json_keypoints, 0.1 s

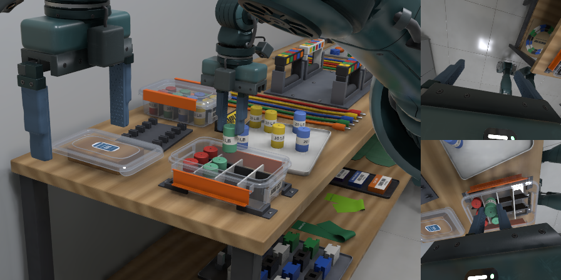R 457 -76 859, 0 1 -100, -100 0 0, 26. L 396 380 1000, 0 0 -100, 0 -100 0, 110. Base. Camera 3 802 1213, 46 -81 -36, -86 -50 4
{"right": {"points": [456.7, -77.0, 979.1, 479.6, -75.7, 859.2, 433.8, -75.9, 859.2]}, "left": {"points": [396.4, 380.3, 1120.4, 396.5, 315.3, 1000.4, 396.4, 445.3, 1000.5]}, "base": [0.0, 0.0, 0.000]}

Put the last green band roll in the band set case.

{"right": {"points": [457.4, -77.0, 956.7, 477.8, -75.8, 836.6, 436.8, -75.9, 836.7]}, "left": {"points": [396.5, 380.2, 1120.3, 396.6, 315.2, 1000.3, 396.4, 445.2, 1000.3]}, "base": [-0.1, -0.1, 0.000]}
